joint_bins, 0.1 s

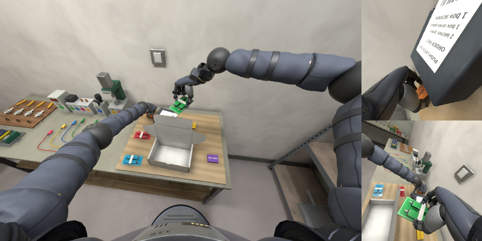R joints 105 32 -102 96 104 -46 13, 544 -4 337, -13 12 -98, 62 78 2, 27, tips 15 17 124, 15 73 125, 6 45 63, -10 42 56, -22 42 50. L joints 64 14 -84 31 51 -28 -1, 763 227 28, 20 36 -91, -88 48 0, 21, tips 15 -21 124, 16 -70 125, 6 -43 71, -10 -40 63, -21 -39 57. Torso joints 776. Base. Head 0 49. Camera 129 0 684, 66 0 -75, 0 -100 0

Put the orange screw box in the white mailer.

139 128 122 149 104 130 173 31 128 128 128 128 128 128 128 128 128 128 128 128 128 128 128 130 132 128 137 124 123 134 16 128 128 128 128 128 128 128 128 128 128 128 128 128 128 128 128 128 128 128 128 128
